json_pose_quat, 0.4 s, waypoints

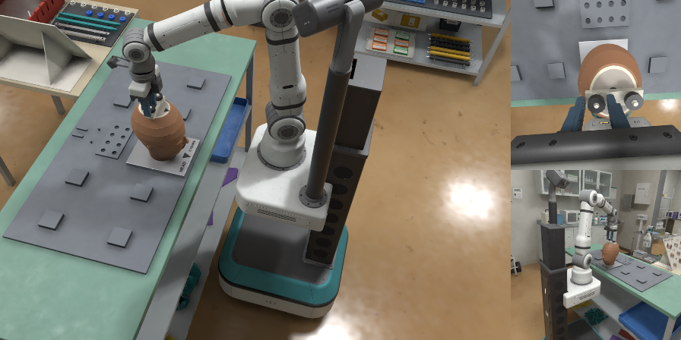R 437 141 258, -1 0 -100, 4 -100 0, 33. Base. Camera -98 1051 1293, 14 -59 -79, -96 -26 3
{"arm": {"position": [0.437, 0.141, 0.258], "rotation": [0.001, -1.000, -0.020, 0.004], "gripper": 0.033}, "base": [0.000, 0.000, 0.000]}

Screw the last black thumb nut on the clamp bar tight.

{"arm": {"rotation": [-0.001, -0.889, -0.459, 0.003]}}
